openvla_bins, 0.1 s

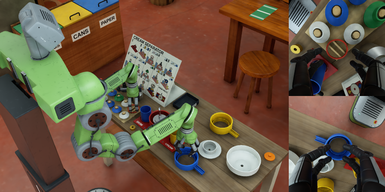R 201 261 1639, 7 73 68, -90 -24 36, 30, tips 19 -23 146, 18 23 147, -18 23 147, -18 -23 146. L -57 49 1992, 7 74 67, 5 -67 74, 75, tips 19 45 146, 18 -45 146, -18 -45 146, -18 45 146. Base. Camera 2174, -7 -73 -68

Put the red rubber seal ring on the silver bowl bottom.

128 128 128 128 128 128 60 128 128 128 128 128 128 128 128 128 128 128 128 128 133 132 128 128 128 152 128 128 128 128 128 128 128 128 128 128 128 128 128 128 128
